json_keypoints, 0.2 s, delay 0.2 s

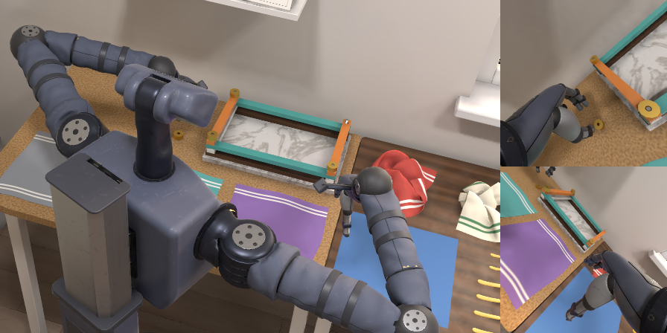R 405 -244 932, 0 0 -100, 74 67 0, 96, tips 15 -12 123, 21 106 124, 4 106 125, -13 107 122, -28 104 102. L 463 307 875, 0 0 -100, -95 -31 0, 37, tips 15 -20 124, 24 -73 125, 6 -73 125, -10 -40 66, -22 -39 60. Base. Camera -675 -733 2144, 59 42 -69, 63 -77 8
{"right": {"points": [405.0, -244.3, 1051.9, 361.7, -283.0, 931.9, 448.1, -205.5, 931.9], "thumb": [15.0, -12.0, 123.1], "index": [21.1, 105.6, 124.2], "middle": [4.0, 106.3, 125.3], "ring": [-12.5, 106.7, 121.6], "little": [-28.1, 104.4, 102.2]}, "left": {"points": [463.4, 306.5, 995.4, 436.0, 297.6, 875.4, 490.5, 315.6, 875.4], "thumb": [15.2, -20.4, 124.3], "index": [23.9, -72.9, 125.2], "middle": [6.0, -72.6, 125.4], "ring": [-10.2, -40.3, 66.1], "little": [-21.7, -39.0, 59.8]}, "base": [0.0, 0.0, 0.000]}

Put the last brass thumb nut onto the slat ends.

{"right": {"points": [405.1, -244.6, 1051.6, 361.8, -283.3, 931.7, 448.2, -205.9, 931.6]}, "left": {"points": [459.0, 312.7, 991.1, 431.7, 303.5, 871.1, 486.0, 322.0, 871.1], "thumb": [15.0, -20.5, 124.3], "index": [23.9, -73.0, 125.2], "middle": [6.0, -71.6, 124.6], "ring": [-10.3, -40.3, 66.6], "little": [-21.5, -38.9, 59.8]}}
